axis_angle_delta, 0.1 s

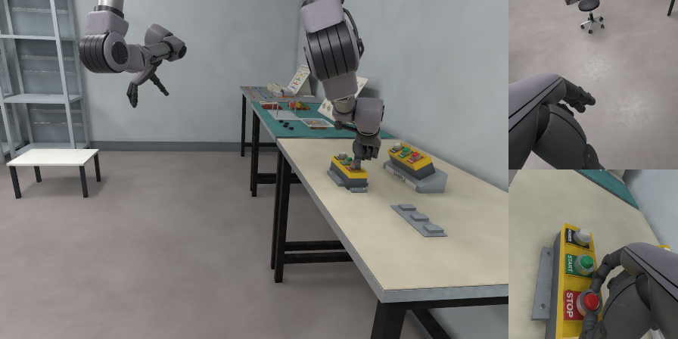R 301 -412 864, 0 1 -100, 100 2 0, 14, tips 15 26 108, 22 64 110, 5 45 63, -12 43 56, -28 40 51. L 251 344 1023, 40 -8 -92, 49 -82 28, 96, tips 15 12 123, 26 -105 124, 5 -106 125, -16 -106 122, -40 -102 103. Base. Camera -776 -497 1211, 87 36 -34, 39 -92 4

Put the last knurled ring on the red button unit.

right position: -0.1 0.1 0.0; rotation: 0.00 0.00 -1.00 4.5; gripper: 0.0; thumb: 0.2 0.7 -0.2; index: 0.0 -0.7 -0.3; middle: 0.0 0.0 0.0; ring: 0.0 0.0 0.0; little: 0.0 0.0 0.0
left position: 0.0 0.0 0.0
base: 0.0 0.0 0.0
